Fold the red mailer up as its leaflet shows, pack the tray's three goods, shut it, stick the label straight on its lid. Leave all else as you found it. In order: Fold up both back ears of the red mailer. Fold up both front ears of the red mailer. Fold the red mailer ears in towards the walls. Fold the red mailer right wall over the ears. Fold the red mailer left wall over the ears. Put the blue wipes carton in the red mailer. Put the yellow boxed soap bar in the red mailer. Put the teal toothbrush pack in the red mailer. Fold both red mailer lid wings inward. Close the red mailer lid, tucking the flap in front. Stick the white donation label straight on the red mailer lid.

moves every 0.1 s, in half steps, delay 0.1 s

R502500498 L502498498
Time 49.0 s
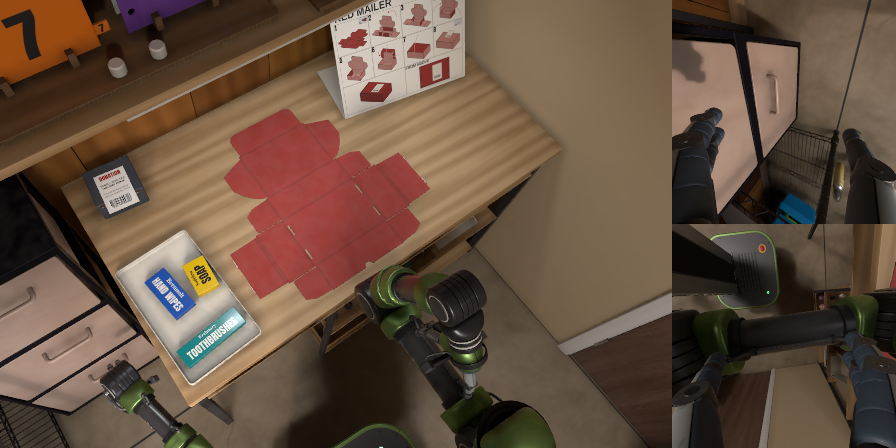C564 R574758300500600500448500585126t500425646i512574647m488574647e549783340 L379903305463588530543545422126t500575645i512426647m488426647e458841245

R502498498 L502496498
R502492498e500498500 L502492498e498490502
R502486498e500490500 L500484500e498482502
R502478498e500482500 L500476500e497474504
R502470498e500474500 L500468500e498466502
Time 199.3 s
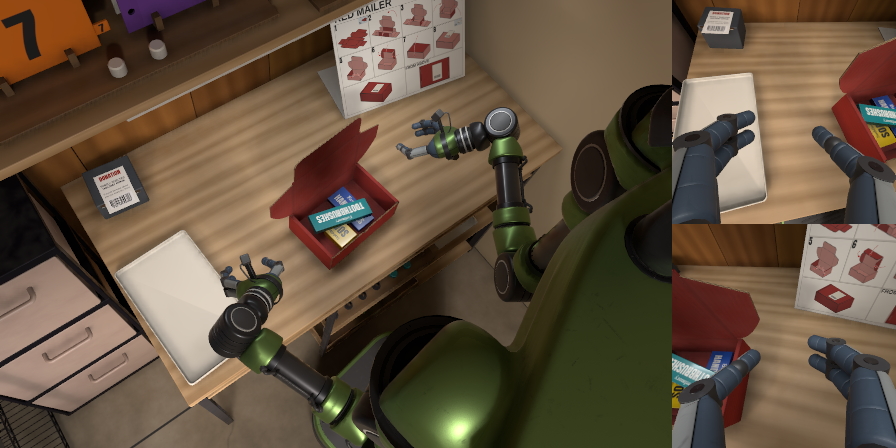C564 R568772440442564550565500576052t500465646i512534647m488535647e617743340 L473771350472571564591500541063t500540645i512461647m488460646e548743262

B479460497
B475453496
B475451496
B477456497
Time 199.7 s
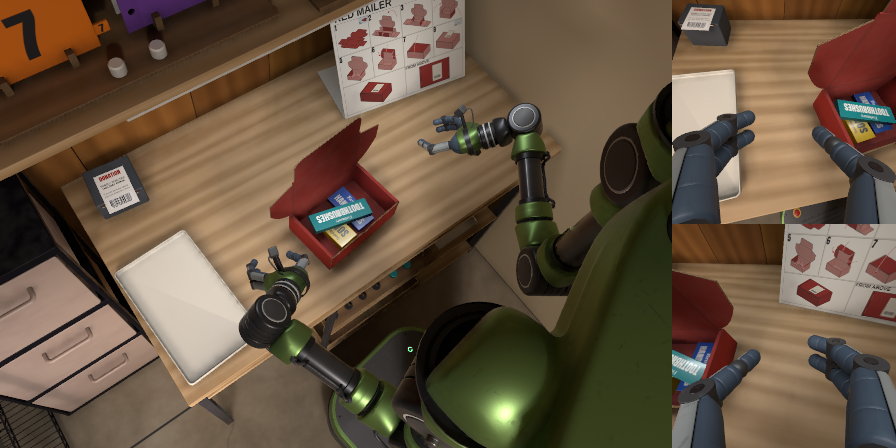C564 R589772446442564551566500575052t500465646i512534647m488535647e637743346 L494770357472571565592500540063t500540645i512461647m488460646e568742268

B482466498
B490480499
hold
hold
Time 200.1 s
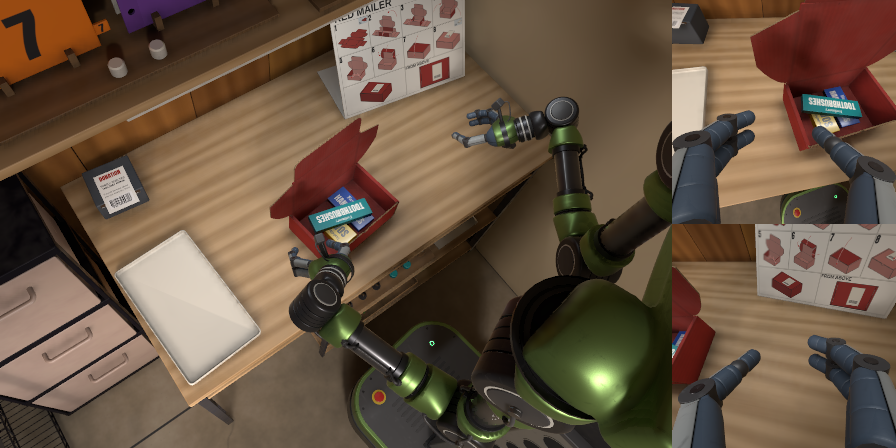C564 R605772451442564551567501575052t500465646i512534647m488535647e649743349 L509770362472571565592501540063t500540645i512461647m488460646e578743272

hold
hold
hold
hold
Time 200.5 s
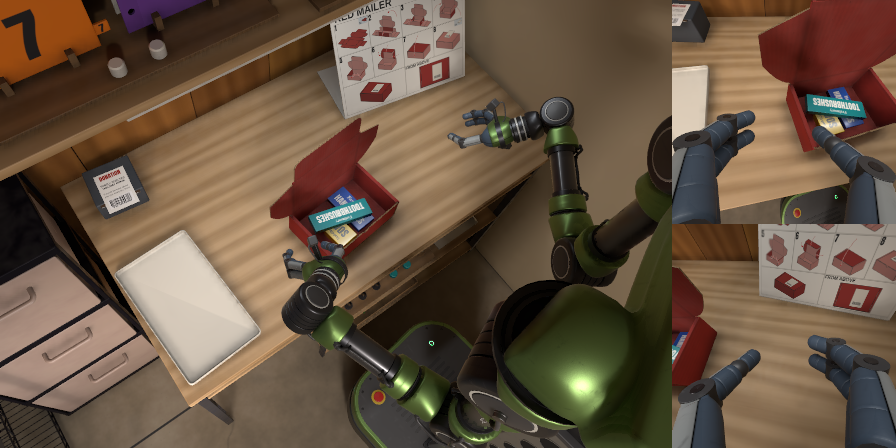C564 R601772450443564551567500575052t500465646i512534647m488535647e648743349 L506771361473571565592500539063t500540645i512461647m488460646e578743272

hold
hold
hold
hold
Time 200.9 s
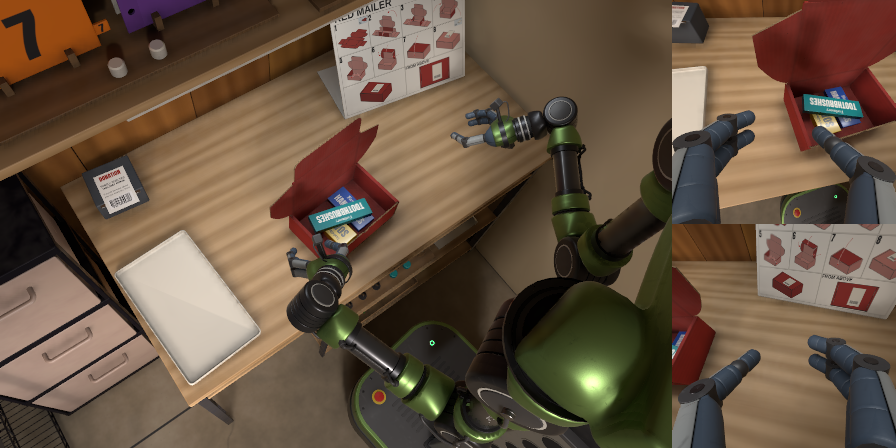C564 R603772450443564551567500575052t500465646i512534647m488535647e648743349 L507771362472571565592500539063t500540645i512461647m488460646e578743272

hold
hold
hold
hold
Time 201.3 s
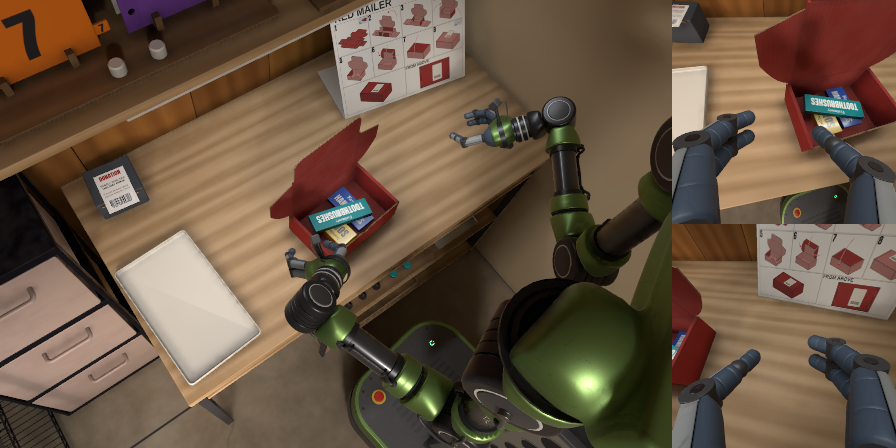C564 R603772450443564551567500575052t500465646i512534647m488535647e648743349 L507771361472571565592500539063t500540645i512461647m488460646e578743272

hold
hold
hold
R464494500502474507500 L469496503510518502500t500498500i500502499m500502500
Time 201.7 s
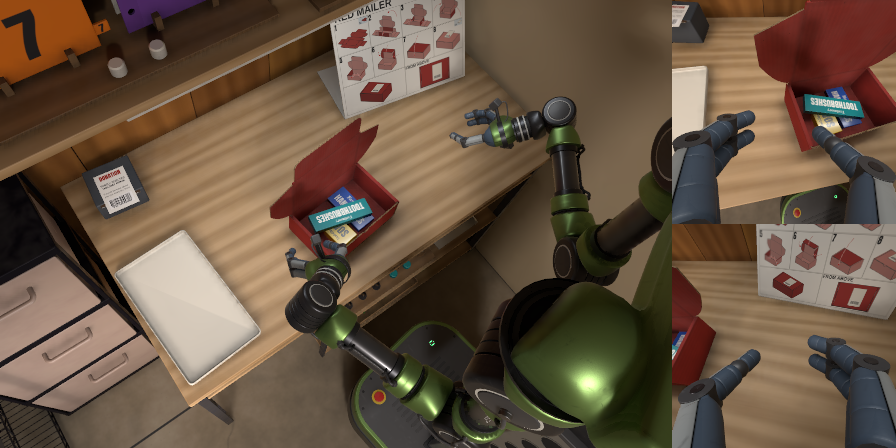C564 R603772450443564551567500575052t500465646i512534647m488535647e648743349 L507771362472571565592500539063t500540645i512461647m488460646e578743272

R428488499505448515500 L435494508520536503500t500495500i500505499m500505500
R397486501508432520500 L405490514530546505500i500505500
R387486501511430521500 L398490516533546508500t500499500i500501500m500501500
R383486500515438523500 L399490518533538510500t500496500i500503500m500503500
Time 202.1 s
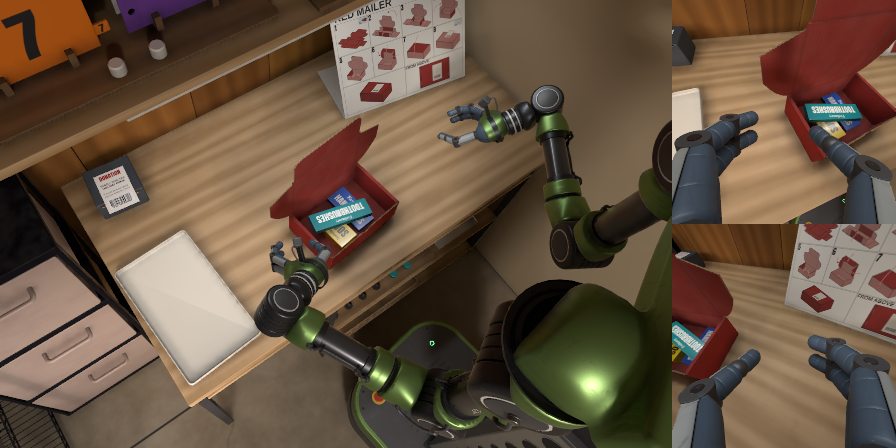C564 R585770450421554528534501594052t500465646i512534647m488535647e647743363 L492769365489558581599499514055t500536645i512465646m488464646e562743281

R386484498519448524500 L409490522532532512500t500499500i500501500m500502500
R388484497518456521500 L421490530529526513500t500497500i500503500
R390486498517460519500 L432490539527522512500t500501500i500501500
R392490503509464516500 L454494556521520508500
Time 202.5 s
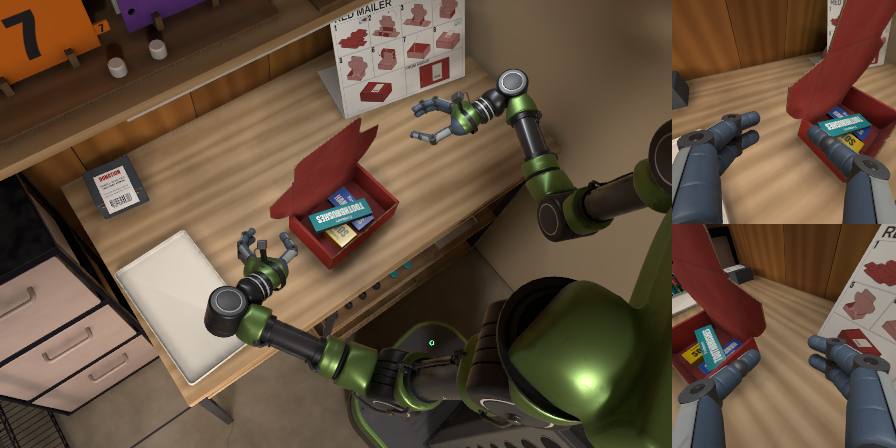C564 R567768450411543512511495599052t500465646i512534647m488535647e642740377 L480768369498544590600504500051t500534645i512467646m488466646e544740288

R401496508502470511500 L475498563515518501500t500501500
R433498507497482508500 L490500550507512498500
R467498503
hold
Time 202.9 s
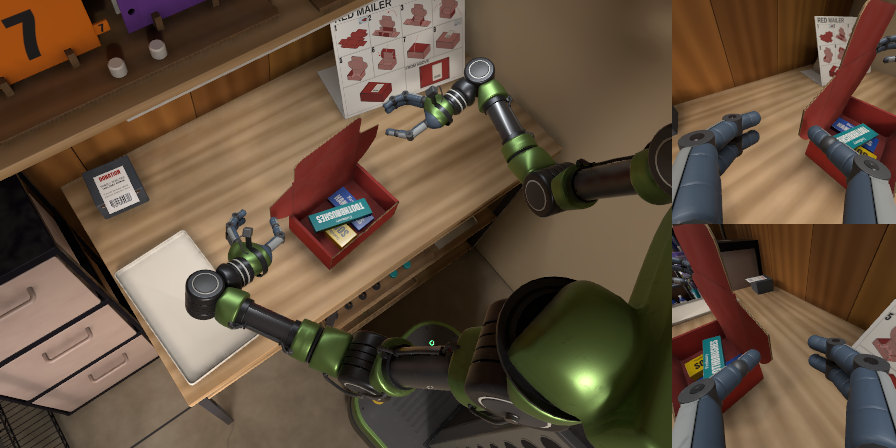C564 R554768451408538500497495600052t500465646i512534647m488535647e635736388 L476768379506538592600504492052t500535645i512467646m488466646e534736293

R504496495500500500500 L505496498
hold
hold
hold
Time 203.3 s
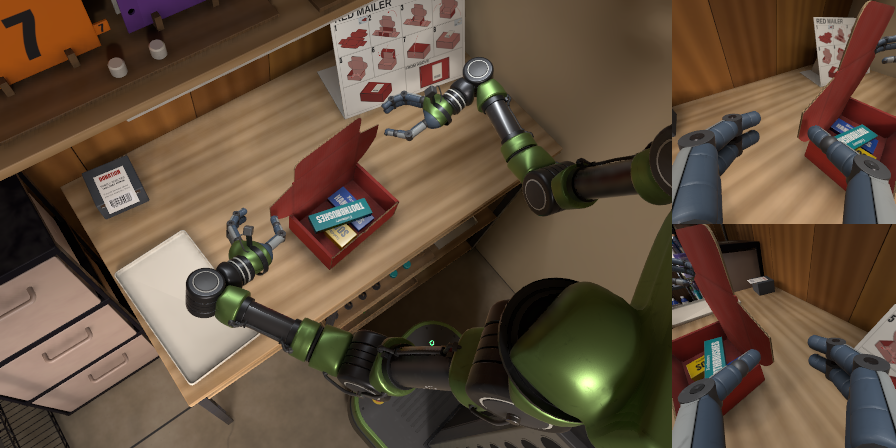C564 R554767450408538500497495600052t500465646i512534647m488535647e635736388 L477767378506538592600504492052t500535645i512467646m488466646e534736293

R499500502
R499500502 L500500500
hold
R502498501
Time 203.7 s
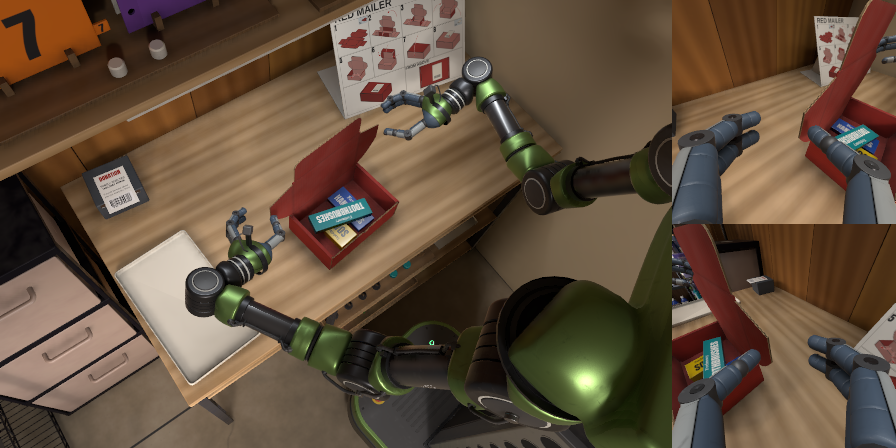C564 R554767451408538500497495600052t500465646i512534647m488535647e635736388 L476768379506538592600504492052t500535645i512467646m488466646e534736293

hold
hold
hold
R485504484498492499500t500504500i500496500m500496500 L518504515499506497500t500496500i500504500m500504500
R467510469494486498500t500505500i500495500m500495500 L536510530500514496500t500495500i500505500m500505500
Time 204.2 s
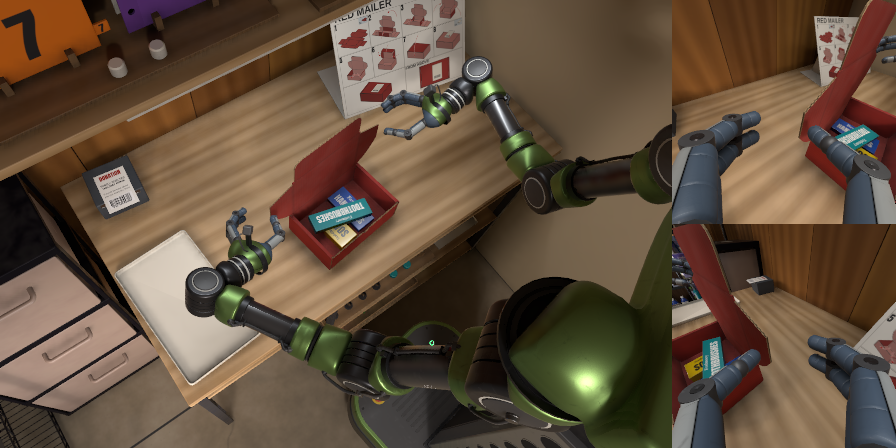C564 R553768451408538499497495600051t500466646i512534647m488534647e635736389 L477768379507538592600504491051t500535645i512467646m488466646e534736294

R454514457492482497500t500505500i500495500m500495500 L549514541498518495500
R452516457492482497500t500505500i500495500m500495500 L551514542498518495500t500495500i500505500m500505500
R467512469494486498500t500505500i500495500m500495500 L536510530498514495500t500495500i500505500m500505500
R485504482t500505500i500495500m500495500 L520506514t500495500i500505500m500505500
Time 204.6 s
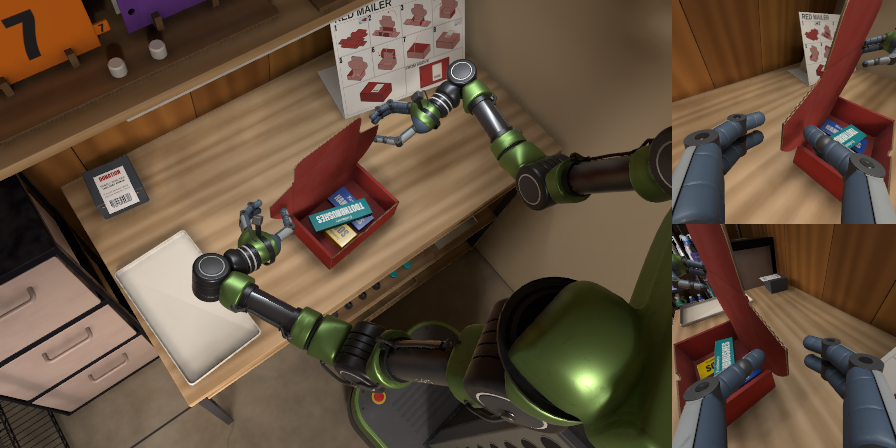C564 R545770444409539488486500599039t500472646i512528647m488528647e631734391 L485770386517539590598500481039t500528645i512473646m488472646e533735298

Rt500505500i500495500m500495500 Lt500495500i500505500m500505500
Rt500505500i500495500m500495500 Lt500495500i500505500m500505500
Rt500505500i500495500m500495500 Lt500495500i500505500m500505500
Rt500505500i500495500m500495500 Lt500495500i500505500m500505500
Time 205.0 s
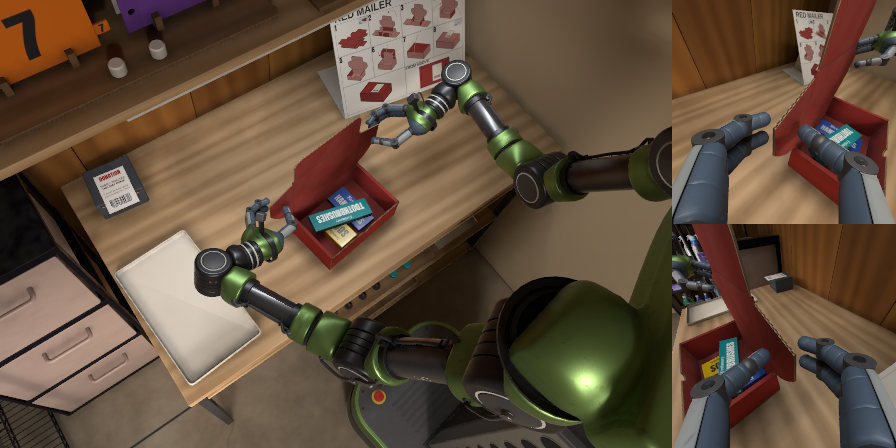C564 R545770443409539486485500599027t500478646i512522647m488522647e630734391 L486771387519539590598500480027t500523645i512479646m488478646e533734298

Rt500505500i500495500m500495500 Lt500495500i500505500m500505500
Rt500505500i500495500m500495500 Lt500495500i500505500m500505500
Rt500505500i500495500m500495500 Lt500495500i500505500m500505500
Rt500505500i500495500m500495500 L503498497t500495500i500505500m500505500
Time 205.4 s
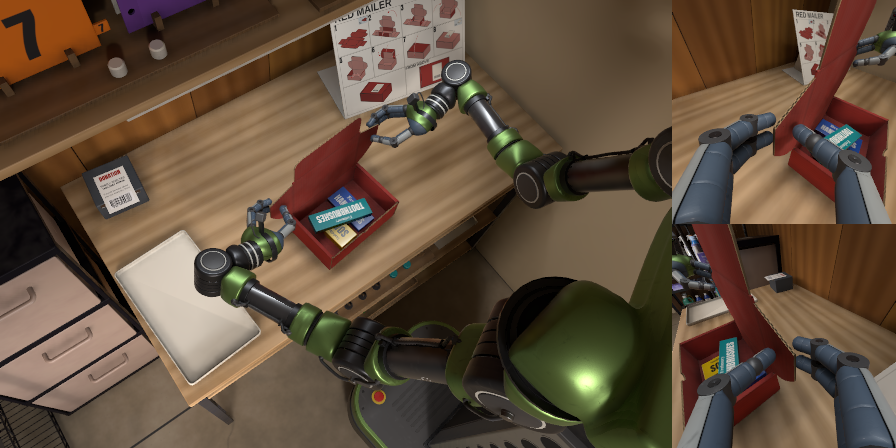C564 R545770443409539486485500599016t500484646i512516647m488517647e630734391 L485771387519539590598500480016t500517645i512484646m488483646e533734298

R506498489t500505500i500495500m500495500 L509496493499500502500t500495500i500505500m500505500
R511498481501502498500t500505500i500495500m500495500 L517498487497498501500t500495500i500505500m500505500
R515498471501512498500t500505500i500495500m500494500 L528498482497490501500t500495500i500505500m500505500
R516498463501526498500t500505500i500495500m500499500 L537498482497476501500t500495500i500505500m500501500
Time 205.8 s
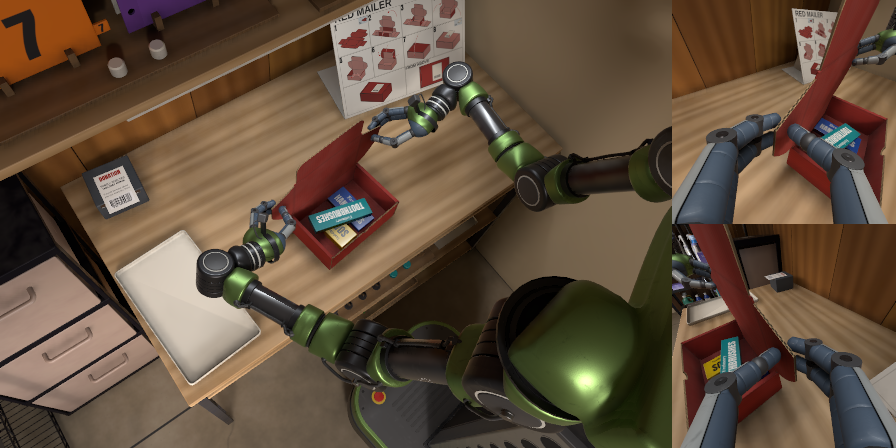C564 R546770441409540488487500599006t500489646i512511647m488513647e632736388 L487771385517540590598500482006t500511645i512490647m488487647e536736296

R513498452500550500500t500500499i500494500 L547498483500450500500t500501500i500505500
R508498443500574500500t500499500i500494500 L555498488500426500500t500502500i500505500
R503498439500590500500t500504498i500497498m500490496 L562498493501410498500t500496498i500502498m500508497
R499496438499594502500t500510496i500496497m500485495 L563496497502406501500t500490496i500505497m500512496
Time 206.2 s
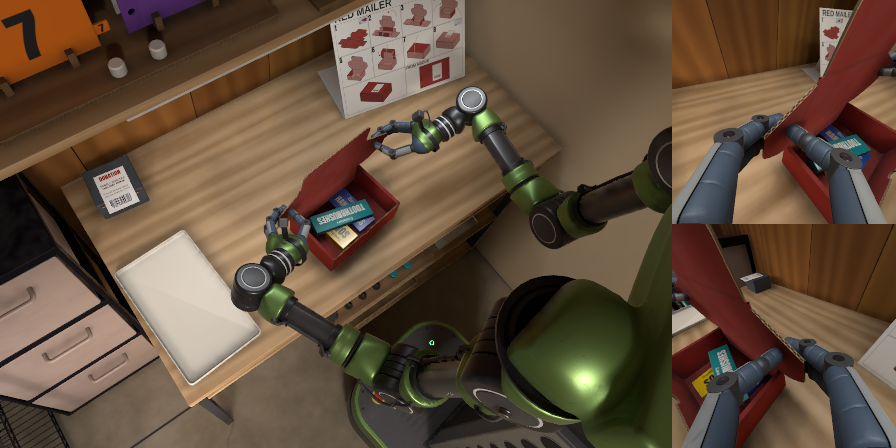C564 R547771434412542522524499597004t500490645i512507647m488516648e643743363 L495771384483542589598500518005t500511645i512494647m488484648e560743284

R494498440499588502500t500514494i500493496m500482493 L561498503502410501500t500486494i500507495m500516494
R489502443501578503500t500511495i500491495 L559502507502420501500t500490496i500510495
R488506446501552503500t500508496i500490495 L554506509504446500500t500493497i500511495
R489510449 L550510508i500512495
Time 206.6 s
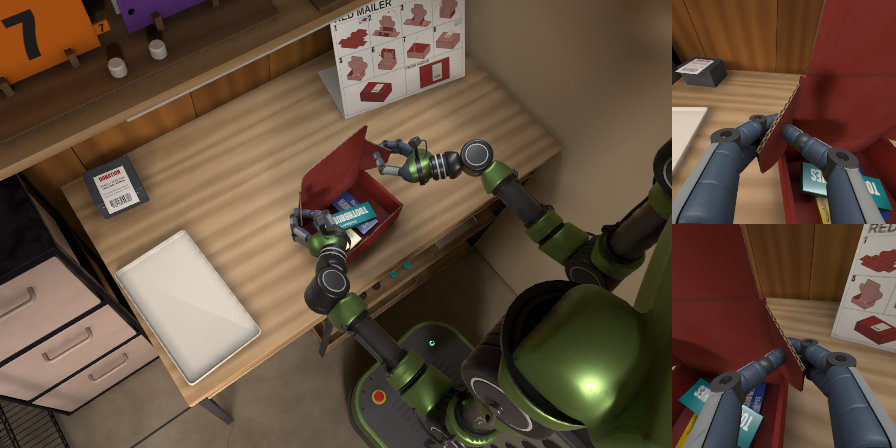C564 R547771425431541559565499576000t500494644i512508646m488511647e657742345 L504771384444541572579501561000t500506644i512492646m488489646e577742268

R489514455i500489495m500488495 L546514508t500493497m500510496
R490518458501502503500t500509496m500491496 L544520508502500501500m500508497
R499526461507500509500 L540528500508502507500
R509534465515498518500i500489496m500494498 L536536490516502514500t500491496i500511496m500505498
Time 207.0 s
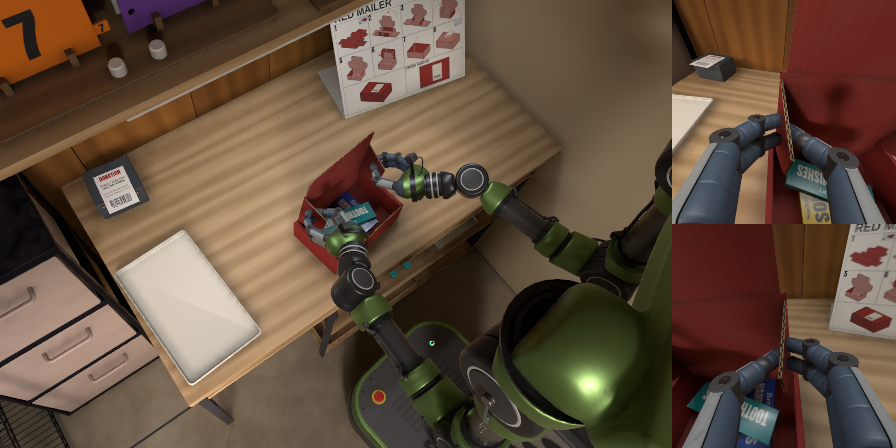C564 R546773417432537563568500573000t500493645i512510646m488508645e662741343 L511773384440536571577500564000t500507645i512489646m488492646e578741263

R514540473520498522500 L529542485523502519500
R516542480523498523500 L523544485524502522500
R516544487521498523500 L516544485522502521500
R516544491520498520500 L510546484521502518500
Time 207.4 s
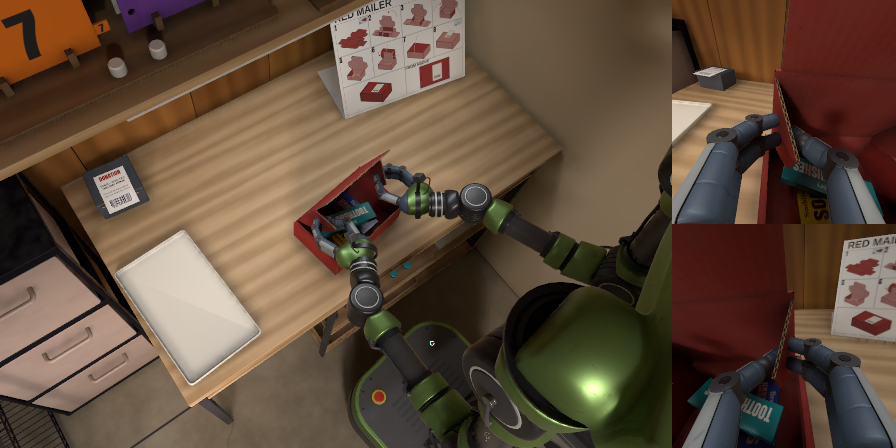C564 R549778414428520566568500574000t500493645i512511646m488508646e666741341 L514778381437520575577500564000t500507644i512488647m488492646e580740259

R518540496517498517500 L504544484518502515500i500515495m500504499
R518534498514500514500i500486495m500496498 L500538483514502514500i500517494
R513522500509500510500i500485494 L499526487509500510500i500517493m500505498
hold
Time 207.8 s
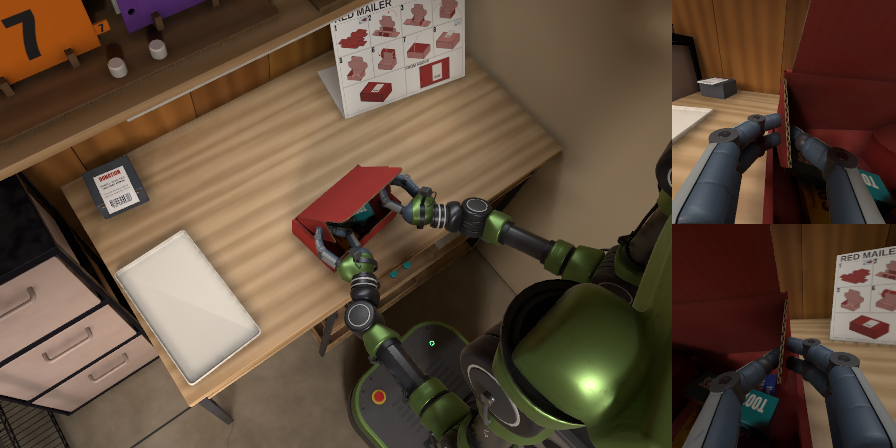C564 R552784414427508568568500573000t500493645i512509646m488508646e665741341 L515783378436508577577500564000t500506644i512491646m488491646e580741260

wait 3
L499504502t500494497i500510496m500505498
L499502502t500498499i500504499m500502500
Lt500501500i500499500m500499500
L505500498499502497500t500502500i500498500m500498500
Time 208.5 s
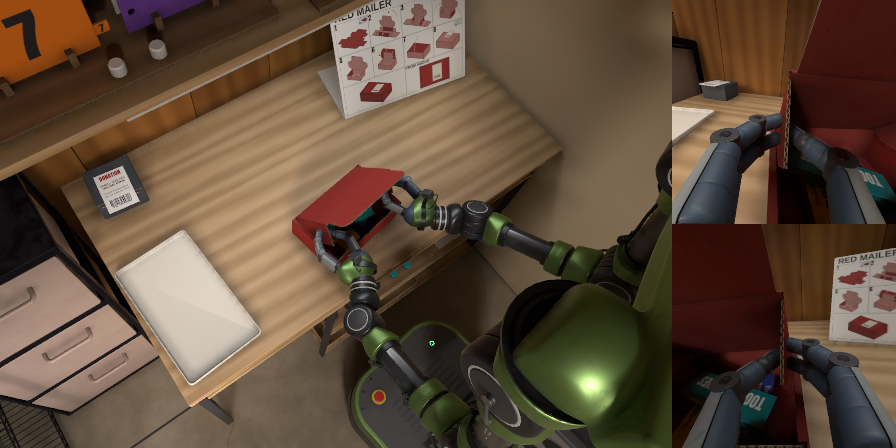C564 R552784414427507568568501574000t500493645i512509646m488509646e665741341 L515784378436507577577500564000t500507644i512490647m488490647e580741260

L523498477492502493500t500503500i500497500m500497500
L545490453481502487500t500504500i500496500m500496500
L562474435472502479500t500514500i500488499m500488499
L565454432465498474500t500521501i500478499m500478499
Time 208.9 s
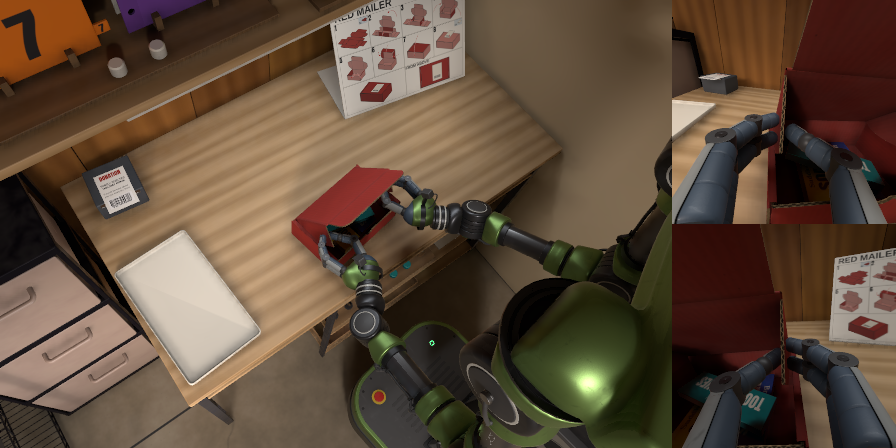C564 R552784414427507567568501574000t500493644i512509646m488509646e665741341 L521783372438518576578500563011t500513645i512485647m488484647e585738252

L552442447464496476500t500527501i500474500m500474500
L534436466467494479500t500522500
L523438479470492483500t500514500m500490500
L520436486468494484500
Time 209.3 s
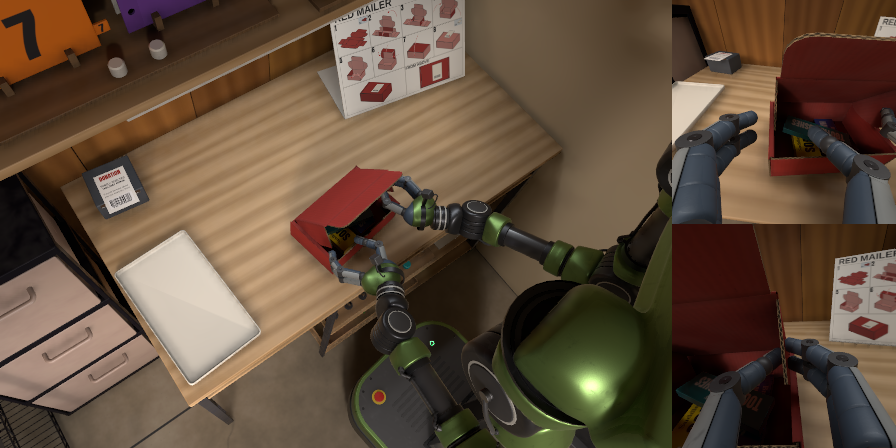C564 R552784414426507567568500574000t500493644i512508646m488509646e665741341 L529773364440541569576503564062t500540645i512460647m488460647e588732240

R500502500 L525420501462498488500m500499500
L529402515455504494500
L526392533454512502500
L523390549458518510500
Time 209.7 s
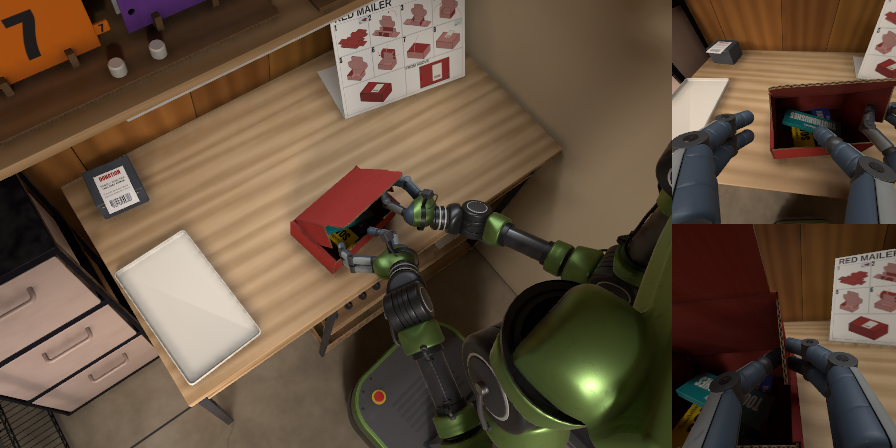C564 R552784414426507567568500574000t500493644i512508646m488509646e665741341 L534758366444558559578515560065t500542645i512459647m488459647e581735243

L522394561461524513500
L523400570462526516500
L517426581465526515500
L509454591470526512500
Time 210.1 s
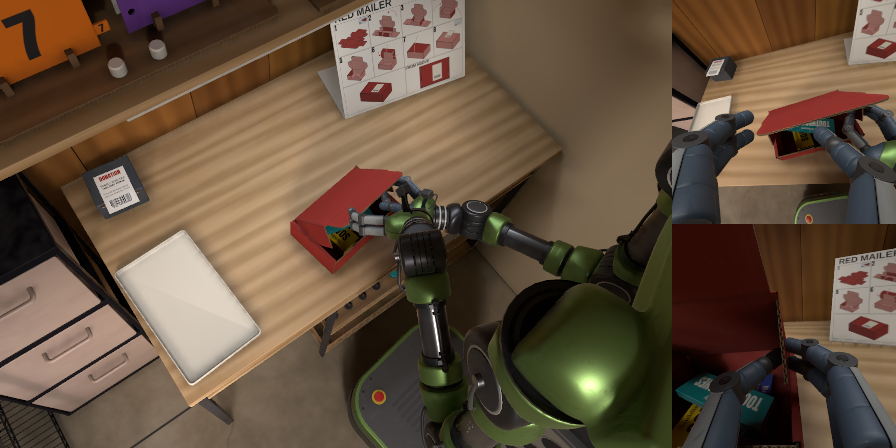C564 R552784414426507567568500574000t500493644i512508646m488509646e665741341 L537741378446565553584534543065t500542645i512459647m488459647e570743269

L500486598473522509500
L495506600478520509500
L491518599480518508500
L489520594481518506500
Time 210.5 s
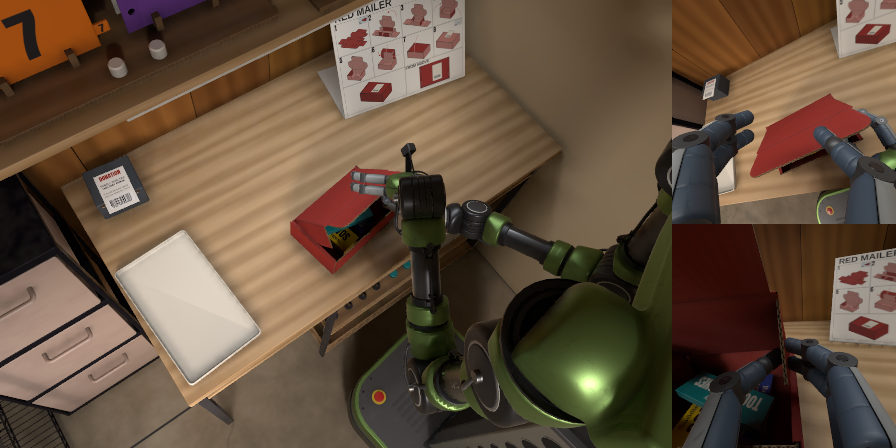C564 R552784414426507567568500574000t500493644i512508646m488509646e665741341 L537741397449570549586545525065t500542645i512459647m488459647e565742292

L493514566
hold
hold
hold
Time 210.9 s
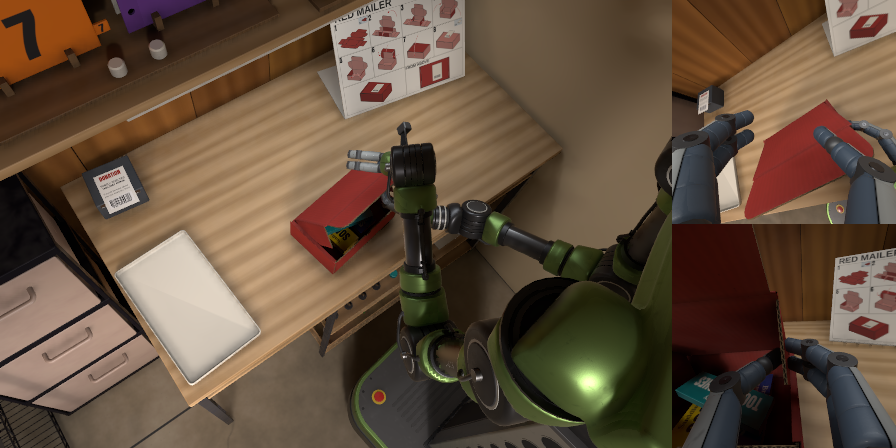C564 R552784414426507567567500574000t500493644i512508646m488509646e665741341 L536743403450572548586546520065t500542645i512459647m488459647e563740302

hold
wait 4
L501500496
hold
hold
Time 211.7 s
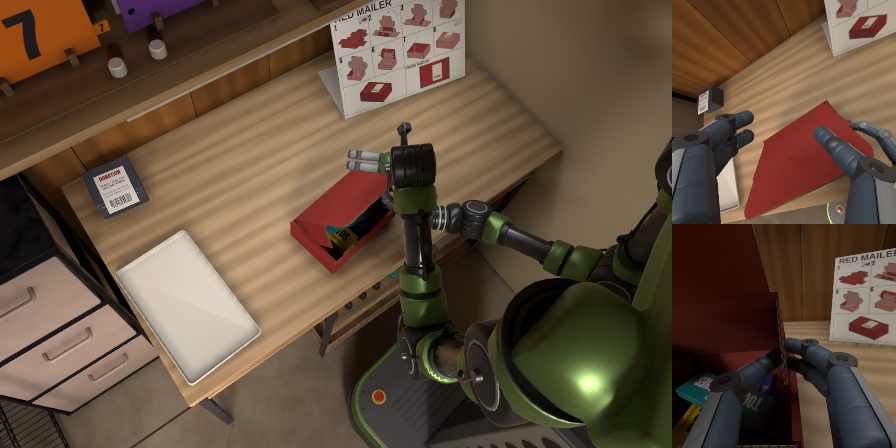C564 R552784414426507567567500574000t500493644i512508646m488509646e665741341 L536743403450572548586546520065t500542645i512459647m488459647e563741301

hold
L510510484
L519524473
L526534463
L529536462
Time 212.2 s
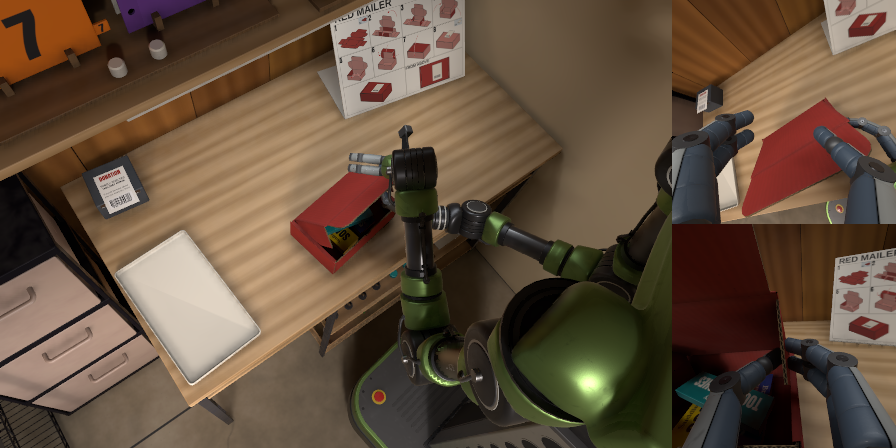C564 R552784414426507567567500574000t500493644i512508646m488509646e665741341 L538745401450572548586546520065t500542645i512459647m488459647e564742296

L524534470495504502500
L520532480490510503500
L517532487488512504500
L517534489488512504500
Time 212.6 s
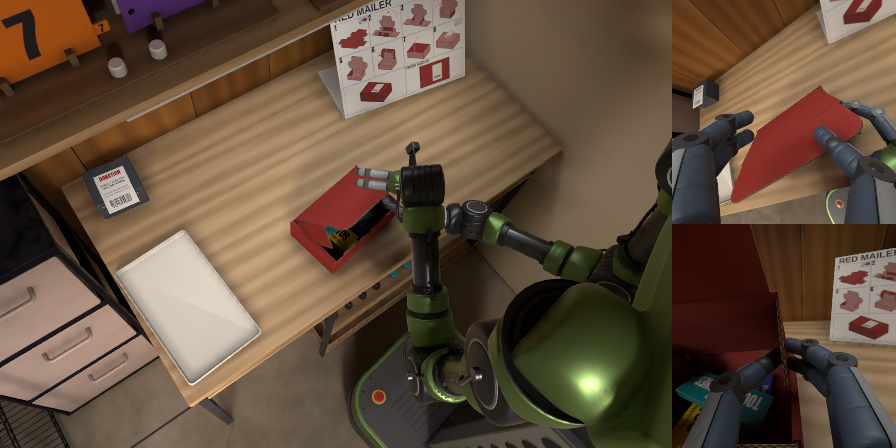C564 R552784414426507567568500574000t500493644i512508646m488509646e665741341 L542751396451573548586548516065t500542645i512459647m488459647e566742292

L514536490488512504500t500501500
L512538491488512504500
L508540495486516508500t500504500
Rt500511495i500489495m500495499 L507540498483520511500
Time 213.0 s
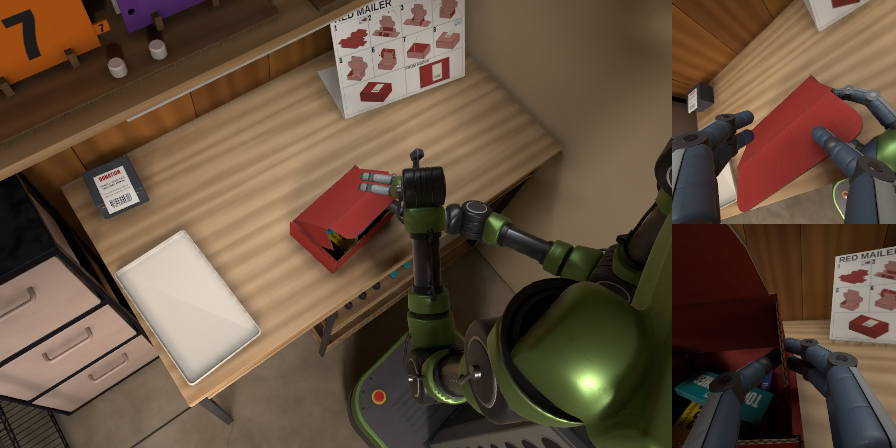C564 R552785414426507567568500574000t500493644i512507645m488509646e665741341 L544756395453575546586550507063t500539645i512459647m488459647e566743291

L499542502481524512500t500505501
L495542502481524512500t500505501
L488540504482526515500t500505501
L485538505484524515500
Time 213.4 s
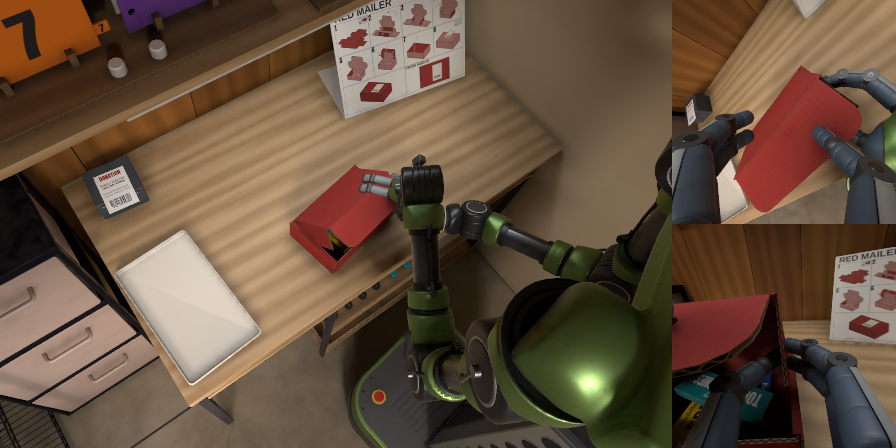C564 R552785414426507567567500574000t500493645i512507645m488509647e665741341 L544763396454577545583556490065t500541646i512459647m488459647e566742293

L480536508487518512500t500504500
L478534507493510508500
L483524505
hold
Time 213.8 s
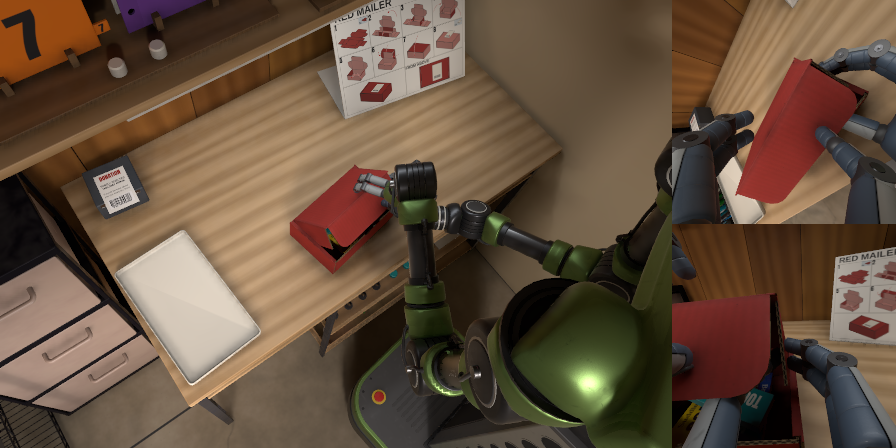C564 R552785414427507567568500574000t500493645i512507645m488509647e664741341 L542768398454577545578559478067t500544645i512459647m488459647e565742295

hold
Lt500501501
L492510499
hold
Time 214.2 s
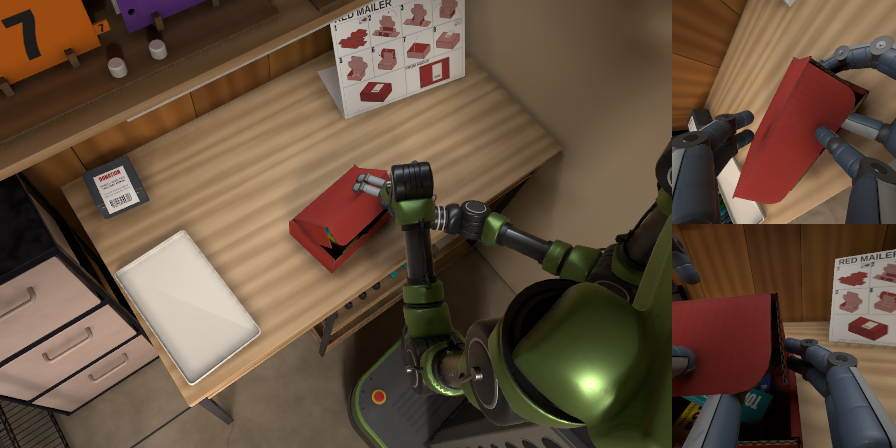C564 R552785414427506568568499573000t500493645i512507646m488508647e664741341 L541769397455577545578558477068t500544645i512459647m488459647e565742295

R504496495t500506497i500494498m500498499 Lt500499501
R504494495t500500501i500499500m500499500
Rt500498500i500501500m500502500
Rt500497500i500503500m500503500 Lt500499501
